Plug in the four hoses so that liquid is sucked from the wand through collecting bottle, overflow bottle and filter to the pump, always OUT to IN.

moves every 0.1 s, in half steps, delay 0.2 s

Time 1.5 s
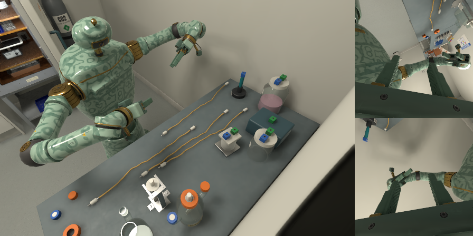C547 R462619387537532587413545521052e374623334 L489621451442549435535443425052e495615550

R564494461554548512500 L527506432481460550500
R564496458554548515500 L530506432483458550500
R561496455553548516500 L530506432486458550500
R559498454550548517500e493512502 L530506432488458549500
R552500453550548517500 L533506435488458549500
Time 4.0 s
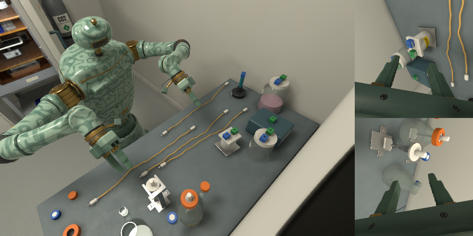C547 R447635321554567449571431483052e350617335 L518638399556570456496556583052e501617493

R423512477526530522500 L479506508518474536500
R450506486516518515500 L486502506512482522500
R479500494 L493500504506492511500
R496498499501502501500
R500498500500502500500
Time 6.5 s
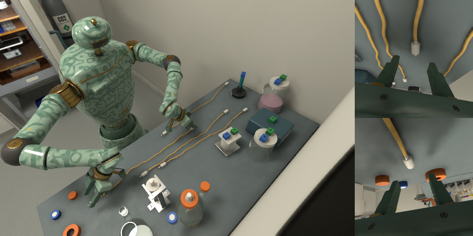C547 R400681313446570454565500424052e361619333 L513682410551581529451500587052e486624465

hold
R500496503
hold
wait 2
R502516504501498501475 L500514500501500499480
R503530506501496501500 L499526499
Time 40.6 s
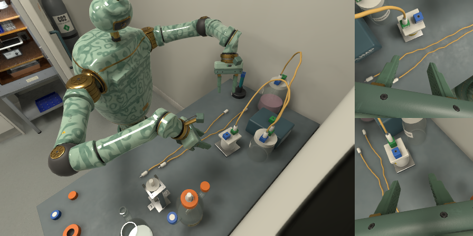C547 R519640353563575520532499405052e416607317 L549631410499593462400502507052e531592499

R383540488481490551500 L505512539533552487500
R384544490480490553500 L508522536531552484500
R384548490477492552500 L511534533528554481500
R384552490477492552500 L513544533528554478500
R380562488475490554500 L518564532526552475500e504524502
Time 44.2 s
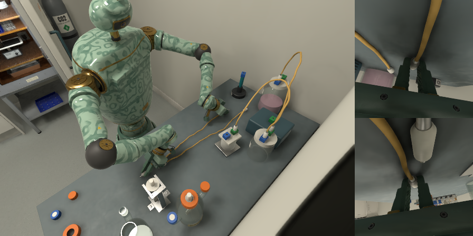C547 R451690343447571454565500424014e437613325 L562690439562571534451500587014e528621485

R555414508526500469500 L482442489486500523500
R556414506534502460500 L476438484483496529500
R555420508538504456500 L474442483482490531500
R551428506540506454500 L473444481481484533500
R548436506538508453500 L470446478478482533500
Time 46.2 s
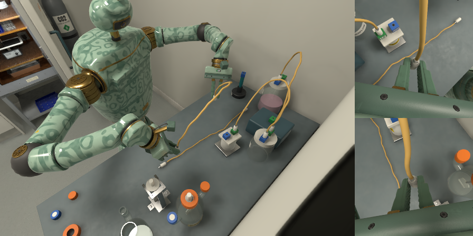C547 R492638341552583521536500407014e393604316 L535632404490587452402500519014e532599500

R502508499499504498500 L496488490500494500500
R498500501
hold
hold
hold
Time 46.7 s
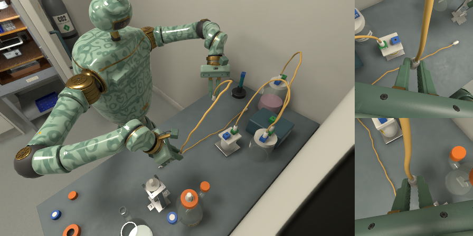C547 R494643339554583517530500405014e394606316 L533626396498586448400500504014e531594494

hold
hold
B502501502
B505504505
B510508509
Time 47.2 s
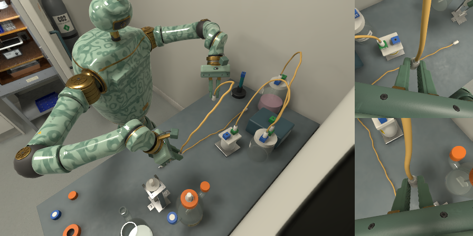C547 R494643339554583517530500405014e394606316 L533626396498586448400500504014e531594494

B514512512
B518514515
B520516518
B522518520
B522519520
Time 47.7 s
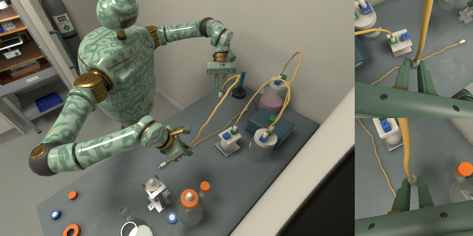C547 R505643344553583519533500406014e406606317 L542626402500586448400500501014e537594500

B522518520
B521517519
B520516517
B517514514
B513510512
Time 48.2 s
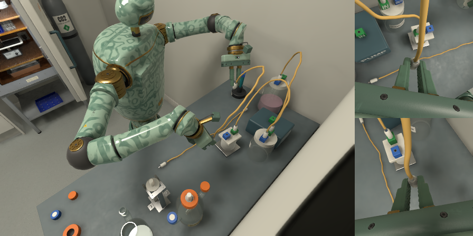C547 R528643355552583523540500408014e431605321 L560626415503586448400500493014e548594513

B508507508
hold
hold
L497498499
hold
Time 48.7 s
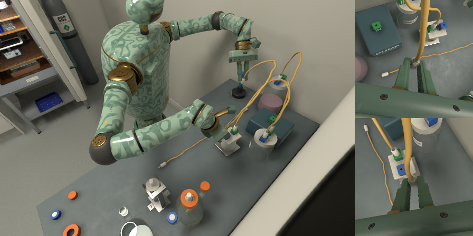C547 R539643361551583525543500410014e443605324 L569626423505586449401500490014e553594520

hold
hold
hold
hold
hold
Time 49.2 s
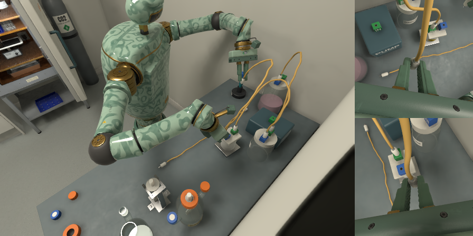C547 R538643361551583525543500410014e443606324 L569626422505586449401500490014e553594520

hold
R489496509501502494500 L533504495493488500500
R482492519505504490500 L567512490484476498500
R484494527507504486500 L590524480480468494500
R493500529506504484500 L595536469478462493500
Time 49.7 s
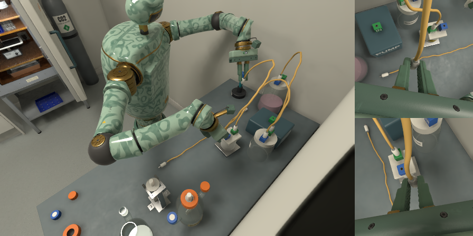C547 R538643361551582525543500410014e442605324 L569626422505585448401500489014e553594520

R502510529506504484500 L592548459478464493500
R511516528506504487500 L583556451481470493500
R522522526505504492500 L572564446486478493500
R528526525503502493500 L562568441491484494500
R530528521 L548566442495490496500
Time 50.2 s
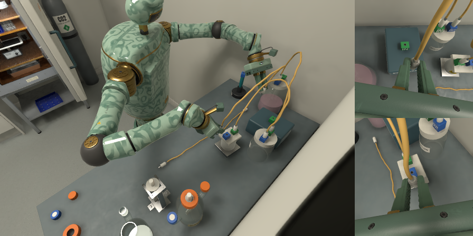C547 R536644368562574526539500408014e437607324 L592635415525575439408500461014e554605514

R530526516 L537560447
R525522512 L526548456
R519516511 L519536466
R509508506 L510520482
R502502503 L503506493
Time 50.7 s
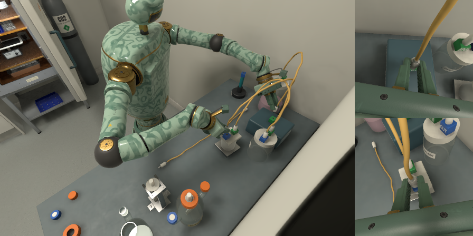C547 R545651374565571527538500408014e445611324 L606652400533571438412500453014e550615495

hold
hold
hold
R497506499 L493504500
R497512499 L486510500
R497514499 L488512500
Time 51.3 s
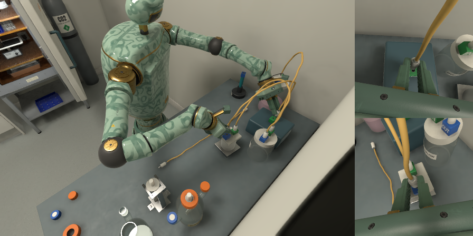C547 R546653375565571527538500408014e447611325 L608655397534571438412500453014e548616490

R499512498 L496512501
R499514498 L500512500
R498514501 L500512500
hold
hold
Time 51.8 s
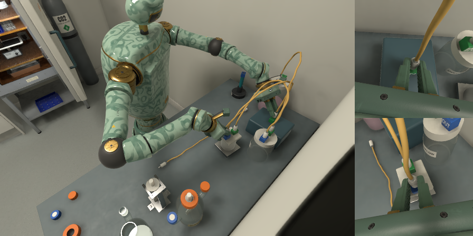C547 R546656374566570527538500408014e447612325 L606658397534571438412500453014e548617492

hold
L498506501
R497510499 L497510499
R500516500499500506500 L499516498504500502500
R500522500 L499518498
R500524500497500507500 L499522498505500504500
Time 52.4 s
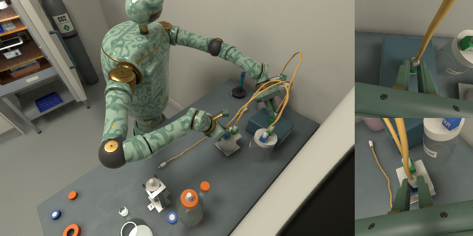C547 R546656374566570527538500408014e447613325 L606659397534570437412501453014e548618492

R501530502 L499528498
R503536501498500508500 L499532498506500506500
R503540501499500510500 L499536498
R503542501498500511500 L499536498508502505500
R503542501 L499538498
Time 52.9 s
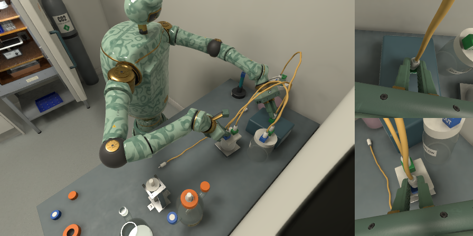C547 R546658375566571526538499407014e448614325 L606661397534571438412501452014e547619490

hold
R503542501499498513500
hold
hold
hold
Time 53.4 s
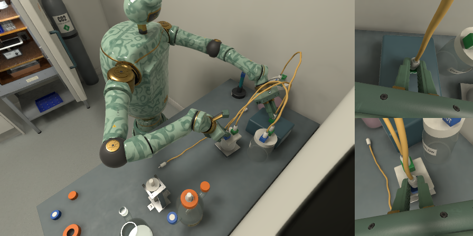C547 R546659375566571526537499407014e448614325 L606661397534570438412501452014e547619489

R500522500499500506500 L499520498505500504500
R500504500499500503500 L497502499501500502500e507492514
R500498500499500503500 L497498499500500500500e505490511
R500498500500500500518 L498498501500500500518e501492502
Le499498498
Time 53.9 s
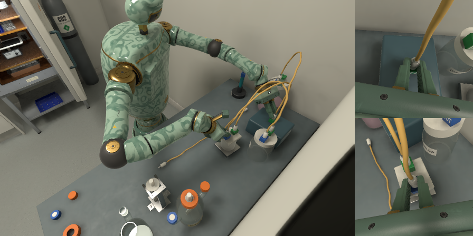C547 R546659375566570526537499407014e447614325 L606661397535570438412501452014e548619491

hold
L500500500
R496496501 L498496504
R480480494 L488480518
R464464488498500501500 L479460538
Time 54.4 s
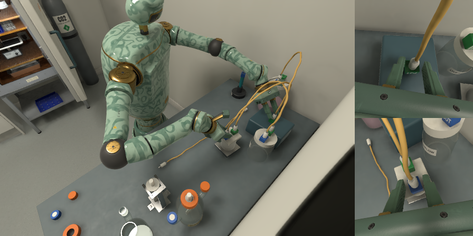C547 R546658374566571526537499407032e447614325 L606661397534570438412501452032e548618492

R459468489499500506500 L467444562507500503500
R462482489498500511500 L456438579512502507500
R459496489493500519500 L451438589517502511500
R451502487490500525520 L448442596522506512520e508438578
R435506485486498533500 L445450598530520514500
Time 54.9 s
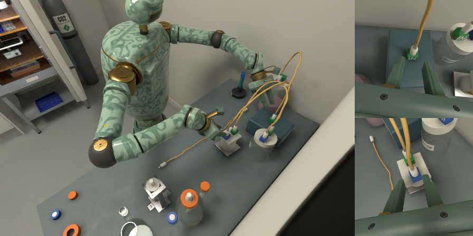C547 R538652372563573525537500407032e440610324 L600650409533573441412501452032e553612507

R424512483483494540500 L445462595539532515500
R421520482482492545500 L452478584541540516500
R421524482480492546500 L462492570542544513500
R423526481479492545500 L472506556544546509500
R424528483481492544500 L478514548544548505500
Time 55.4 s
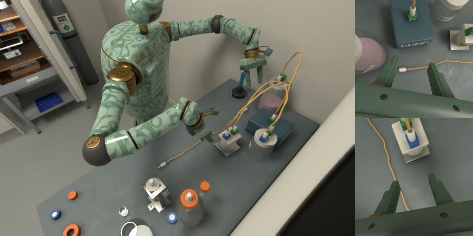C547 R523654368541589517540499408052e438607324 L588639431518588456406502466052e553598522

R426530482481492544500 L482522538542548502500
R427534483478492543500e521498499 L489528534540548500500
R427536483477492541500e524496501 L495534529540548495500
R424540483479492540500 L499538524538548492500
R421546482479492540500 L501544521537548488500
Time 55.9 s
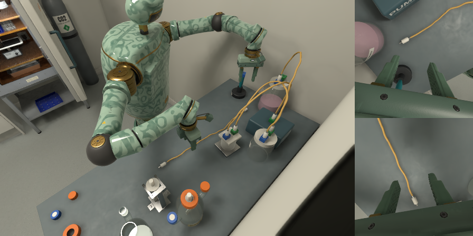C547 R502662363500600500547500412052e441606324 L582642444500600492401501512052e553594515

R419552481476492540500 L504548514535548484500
R419556481475492538500 L510556508531548482500
R423554481478492536500 L514562503527546480500
R440542484479492533500 L516572487530540476500
R457524490481494529500 L519580474531534470500
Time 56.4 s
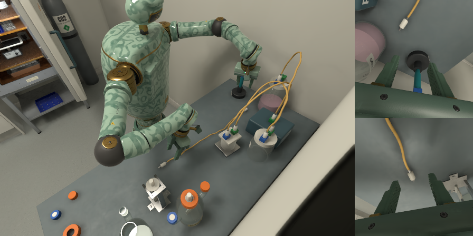C547 R482674358467592479554500416052e446609324 L583654449514597522416500554052e552598505

R477508494481496526500 L519582464533530466500
R490498495484498523500 L520578461533526462500
R494498499488498518500 L514566467524520468500
R497504499492500513500 L510552475516514477500
L506528487507506488500
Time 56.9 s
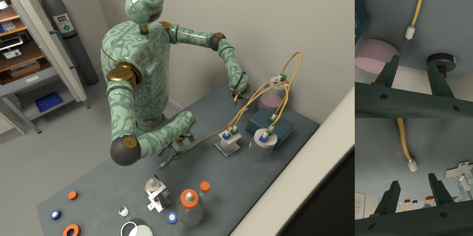C547 R472680355446575462558500418052e457611326 L588674443547579539436499577052e548612489

hold
hold
hold
R498514497500498500475 L502514503499500498475
R497530495 L506530506
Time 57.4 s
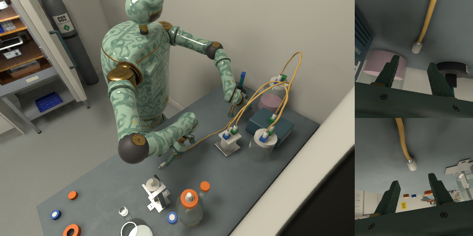C547 R472681355442571459558500418052e461611327 L589681439557571542441499581052e544618483

R497536495 L506536506499500498500
R499532498 L502530503
R498524501 L501524502
R498518501 L498520501
hold
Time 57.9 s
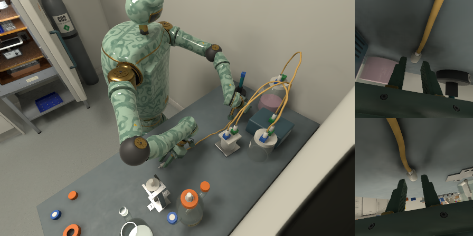C547 R471686354442571459558501419027e461615328 L591687440558571541441501581027e543622483

hold
hold
R500500500500498500473 L500500500500500500473
hold
hold
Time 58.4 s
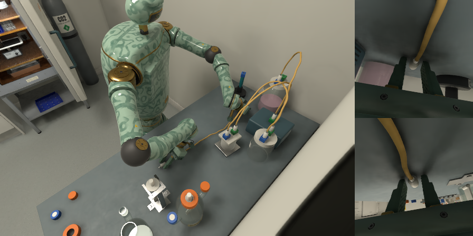C547 R471690354443571459558500419027e461617328 L591690440558571541442501581027e543624482

hold
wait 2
R499494503 L494470499495500508500
R502486503 L489438498488500518500
R506474506 L484410498478500529500
R508468509 L477396498471500540500e535428561
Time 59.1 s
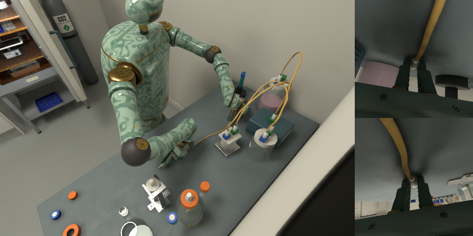C547 R471689354443571458559500419014e461617328 L590688440557572540442500581014e543623483

R512468511 L472394494467500548500
R513468513500502500500 L470400494463500553500
R515470516502502496500 L470408494462494551500
R516470518506502491500 L472412494462488551500
R520470520508502487500 L472416494461484550500
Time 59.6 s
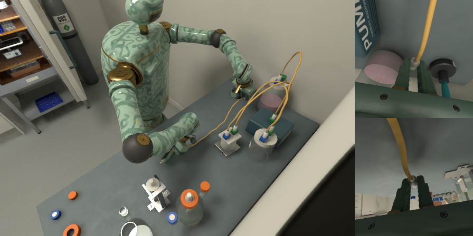C547 R474682356443571459559500419014e464612328 L584664439526595519441500581014e551607498

R523470524511502483500 L474416493460482548500
R530466531514502481500 L477414494459478546500
R537462538516502477500 L480408494460474541500
R552452554522504469500 L487400499468464528500
R565444570529504460500e494490499 L493396504479454516500
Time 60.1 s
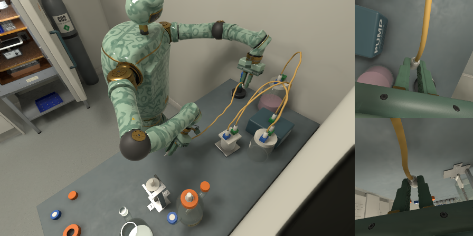C547 R480674362452581466558500418014e463607328 L577643437484597484429500571014e553601508

R575438582530504454500 L503404508491450508500
R581440591532506453500 L513418508498450504500
R587442596532506453500 L523436509499450503500
R588442598530504454500 L528450510500452500500
R586444599526504456500 L535462513500454500500
